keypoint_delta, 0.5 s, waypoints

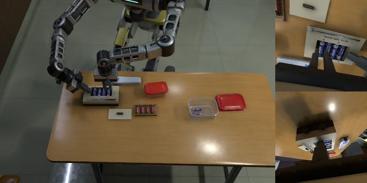R -264 1177 979, 65 76 -1, 1 0 100, 0. L -167 1163 982, 0 100 0, -100 0 2, 15. Base. Camera 1755, -1 77 64, 100 1 0

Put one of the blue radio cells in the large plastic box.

R501510500496502495497502504 L501522499500499499500499500 B500500500
